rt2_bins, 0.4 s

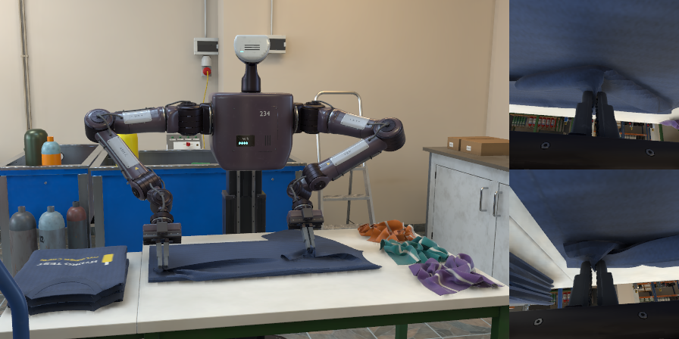R 467 -328 838, 71 0 -71, 0 100 0, 5. L 386 132 843, 71 0 -71, 0 100 0, 4. Base. Camera 1970 -337 1349, -97 18 -16, 18 98 0

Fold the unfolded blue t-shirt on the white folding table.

0 137 128 133 128 128 128 240 145 128 145 128 128 128 242 128 128 128
